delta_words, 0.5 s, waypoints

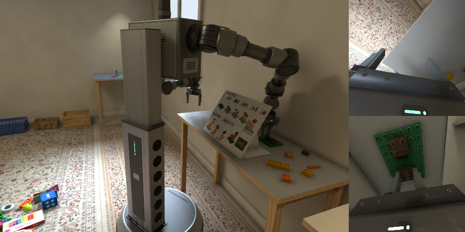R 557 527 1208, 0 100 0, -95 0 -32, 30. L 159 463 1722, 0 100 0, 75 0 -66, 110. Base. Camera 551, 0 32 95, 100 -1 0

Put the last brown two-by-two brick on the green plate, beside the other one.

R up 1 cw 1 open 25 L right 0 B500500500
